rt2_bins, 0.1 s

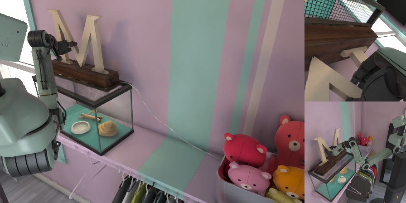R 174 735 495, 76 65 -7, -58 62 -54, 24, tips 19 34 148, 27 77 150, 5 77 149, -16 75 146. Camera 270 -574 864, 21 85 -49, 97 -25 0

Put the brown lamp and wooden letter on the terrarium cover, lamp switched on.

0 128 128 127 128 129 128 234 129 114 136 128 136 131 128 133 130 128 130 129
